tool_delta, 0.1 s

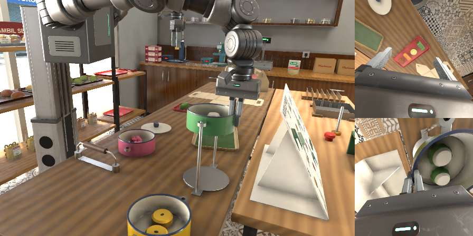R 167 232 687, 0 100 0, -91 0 41, 5. L -6 61 1406, 0 100 0, -21 0 98, 110. Camera 436, 1 31 95, 100 -3 0

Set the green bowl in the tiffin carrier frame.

R500501537500500500495 L500500500
